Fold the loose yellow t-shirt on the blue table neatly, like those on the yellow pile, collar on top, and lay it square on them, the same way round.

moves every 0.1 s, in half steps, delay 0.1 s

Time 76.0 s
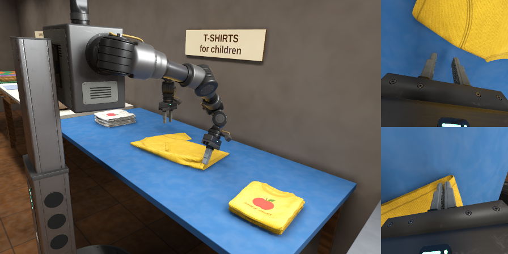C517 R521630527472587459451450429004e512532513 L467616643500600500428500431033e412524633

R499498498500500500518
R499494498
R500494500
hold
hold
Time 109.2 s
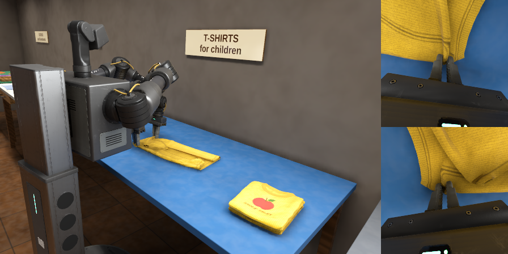C517 R430633587507599510581500442011e471532557 L452633617493599490419501558011e401534620

R504506498 L505508496
R505506496
L505508496
hold
hold
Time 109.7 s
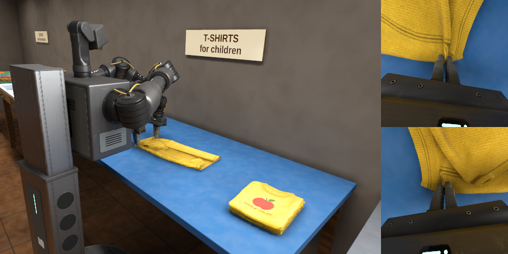C517 R431633587507599511581500441006e472531557 L452633617493599490419500558006e402534619

L502506499498500501490
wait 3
R502508499
hold
hold
R504496498496500495500 L502496499496502497500
R505482496490500489500 L504484498494502492500
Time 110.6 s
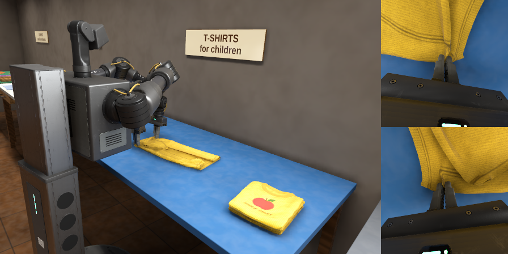C517 R431633587507599511581500441006e472531557 L452633617493599490419500558004e402534619

R505468496489500485500 L505468497490500487500
R504456494489500485500e467480500 L505458496488500484500
R506450493488500484500e478494501 L506450493488500484500
R510448493489500485500e491512504 L509448491491500485500
R514448491490500487500e494502501 L515446491492500488500
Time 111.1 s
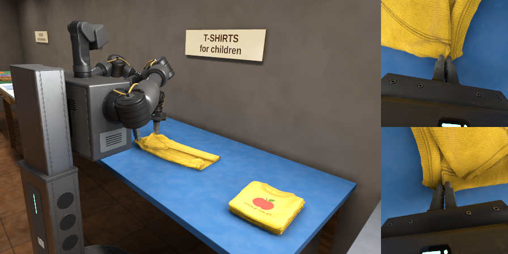C517 R432625586518598502580487442005e466528557 L454626616503598482420513558004e394531624

R516448488493500490500e496488497 L515448491491500491500
R516448486494500492500e496468491 L518448487492500493500
R517450485495500494500e496456486 L516450486495500494500
R518454487496500495500e496448482 L517452485
R519454489498500496500e499444478 L518454487498500496500
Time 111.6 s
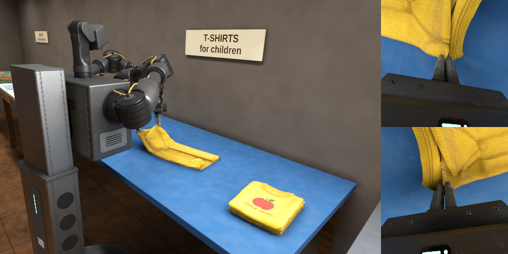C517 R436612583526597496579476443005e465523555 L457613613511596476421523557004e389525624

R516458488499500498500e504452480 L518460487
R515462489499500498500e502458481 L515462489
R509478491e500472487 L510478493
Re497488495
L500500500
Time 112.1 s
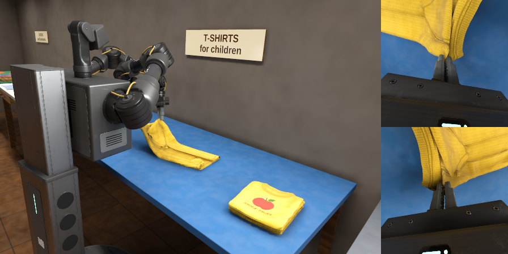C517 R439603581528596495578474444005e465512551 L461603611513596475422525557004e390520622

L498500501499500498500
hold
hold
hold
hold
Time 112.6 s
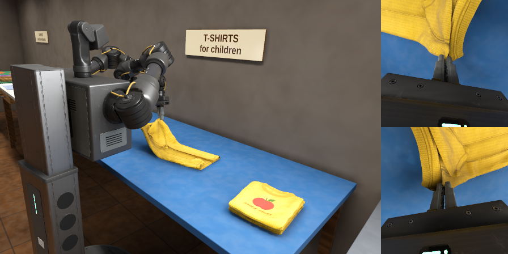C517 R440603581528596495578474444005e465512550 L461603611514596475422526557004e390520622

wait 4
R500496500 L502498499
R500490500e498490501 L502490499e504490498
R500478500e498478501 L500478500e502476499
R500466500e498466501 L500464500e500464500
R499454498e498458501 L499454498e500456500
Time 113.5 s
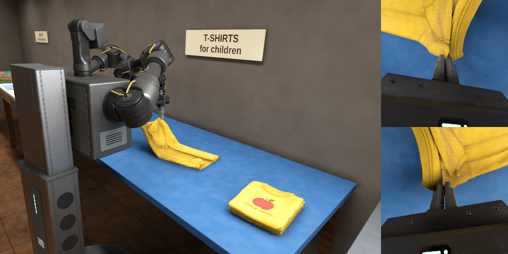C517 R440601581528596495578474444005e465510550 L461602610513596475422526557004e390518622

R499446498e499450498 L499446498e499450498
R500444500e498448496 L500444500e499448498
R500450500e499452498 L500450500e499454498
R500456500e498458501 L500458500e502458499
R500456500e498458501 L500458500e500458500
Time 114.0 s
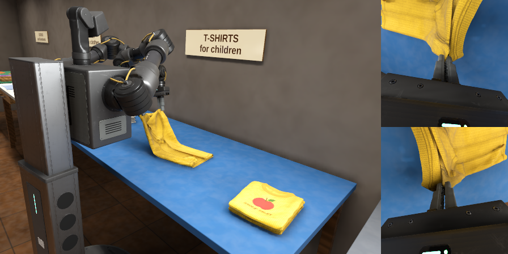C517 R440588581528596495578474443005e465498550 L461588610514596475422526557004e390506621

R500458500e498458501 L500458500e500458500
R499460498e498460501 L500458500e501460502
R499458498e498458501 L499458498e500458500
R499458498e500458500 L499458498e500458500
R500460500e500460500 L500460500e500460500
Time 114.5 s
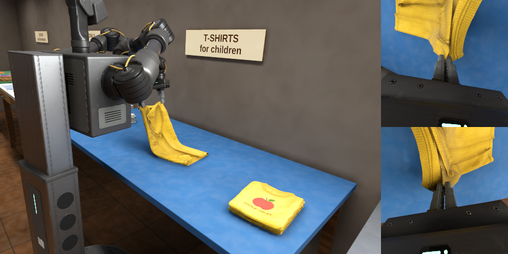C517 R440579581528596495578474444005e465487550 L461579610514596475422526557004e390495621

R500462500e501462502 L500462500e501462502
R500456500e498458501 L500456500e502458499
R500458500e498458501 L500458500e500458500
R500456500e500458500 L500456500e502458499
R499460498e501460502 L499460498e501460502
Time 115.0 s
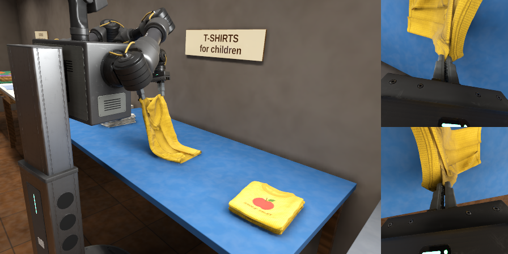C517 R440567581528596495578474443005e465477550 L461567611514596475422526557004e390485621

R500456500e500456500 L500456500e500456500
R500456500e498456501 L500456500e500456500
R500458500e498458501 L500458500e502458499
R499466498e500464504 L499466498e503464501
R501478497e500474504 L499478498e504474503
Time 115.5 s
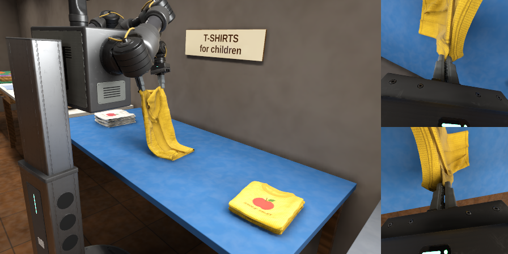C517 R440557581528596495578474443005e465466550 L461557611514596475422526557004e390474621

hold
hold
hold
hold
hold
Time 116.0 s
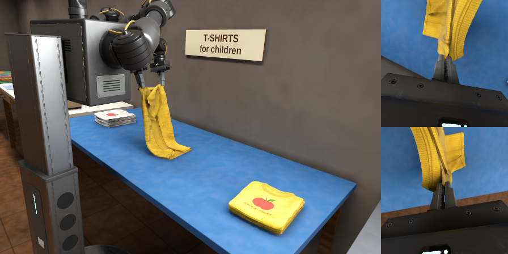C517 R440554581528596495578474444005e465463551 L461554610513596475422526557004e390471622

L500498500
hold
hold
hold
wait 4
R505480497502498504500e507476486 L504478498502498504500
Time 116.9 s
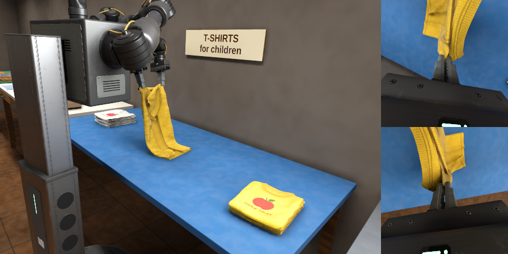C517 R440554580528596495578474443005e465463550 L461554611514596475422526557004e390471622

R509458496505494506500e517450470 L505458497503496507500
R514444491506494508500e523434459 L509444496506494508500
R515442489506494508500e525436455 L508442494506492508500
R517442490507492510500e532446454 L507440497507492510500
R516442492505488511500 L504440500507490510500
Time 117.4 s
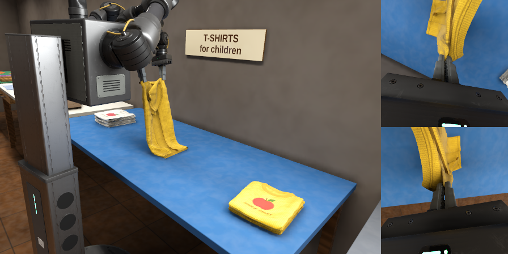C517 R442545579523597499581480446005e469452543 L463545610510597479418520554004e393464617

R516440492505486511500 L504440503507486510500
R518440492505484511500 L503440501505484511500
R520440491504482509500 L500442500505482511500
R522442490504480509500 L496442500504480509500
R522446490504476509500 L492446502504476509500e511464462
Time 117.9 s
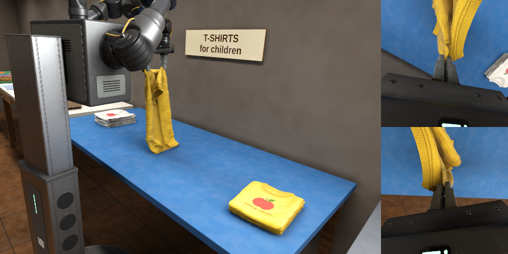C517 R447530578514599506589490456005e480442532 L463530610503599484411510545004e398454607

R522450490502474510500 L491450504504474509500e509462458
R523450492502472510500 L491452504502474510500e511466457
R523452493502472508500 L490452502502472510500e509468458
R523458493503472505500 L487458501502470508500e499472470
R522468496502472504500 L485466500502470504500e487478486
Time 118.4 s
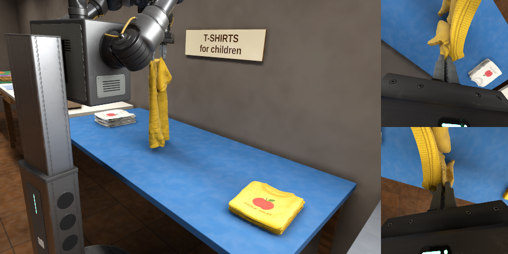C517 R452517575504599511597498477005e491436521 L461517611499599487403502524004e400446597

R522472499501470502500 L480472500501470502500e477482498
R521474501500468500500 L480474500500470500500e472482502
R520476500499470498500 L482478500500470500500e473482504
R523476498500470500500 L484476499500468500500e473482504
R525476497500470500500 L483476497500468500500e472482502
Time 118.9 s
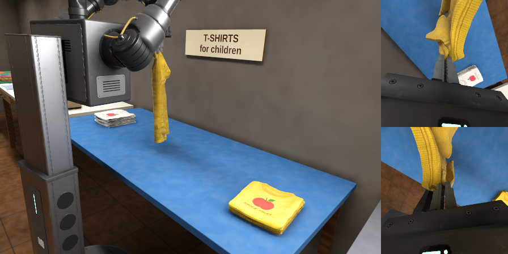C517 R458510575500599512600500502005e494434514 L457510611500599488400500498004e395441595

R524476500500468500500 L485476496500468500500e473484504
R521482501500468500500 L484482494500470500500e475490507
R519488507500470500500 L484488494500470500500e474490510
R519494509500470500500 L481492493498468501500e469490510
R519494509500470500500 L483492492500468500500
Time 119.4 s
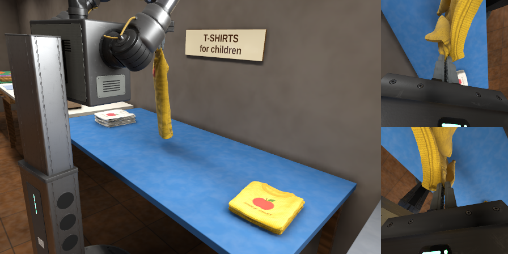C517 R463505575496599512596500529005e496432510 L453505610503599488404500472004e388437597

R519494507500470500500 L484494490500470500500
R520492506500470500500 L486494489500470500500e473494508
R519492507502470499500 L484494490498470501500e473490504
R519494507499470498500 L484494490500472500500
R517494508499472498500 L484494490500472500500
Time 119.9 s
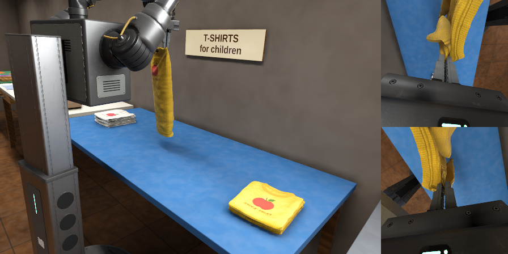C517 R468504577493599510585500553005e497432509 L450504608506599489415500447004e381435599

R515496508500472500500 L485494492500472500500
R512496512500474500500 L487496491500472500500e479494503
R512498512500474500500 L490496487500474500500e480490496
R512496512500474500500 L491496485500474500500e481490498
R510496511500474500500 L489496485500474500500
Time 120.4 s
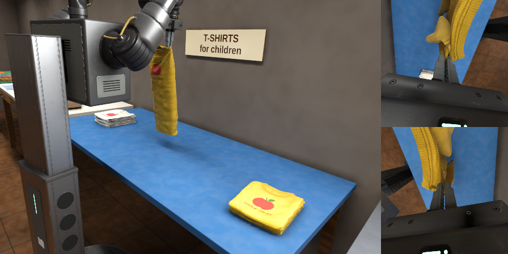C517 R472503580491599508570500571005e495431510 L446503605509599492430500429004e375434601

R510496511502476499500 L490498487500474500500
R508498512502476499500 L490498489498476501500
R510498513500476500500 L490498489498476501500
R510498511500478500500 L490498489500478500500
R505498506500486500500 L494498492500486500500
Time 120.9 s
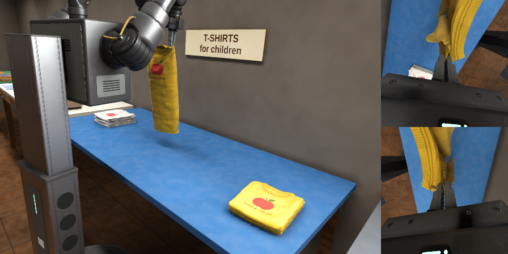C517 R475502583490599507553500585005e492431511 L444502602510599493447500415004e372434602

hold
hold
R502500499
L500500500
hold
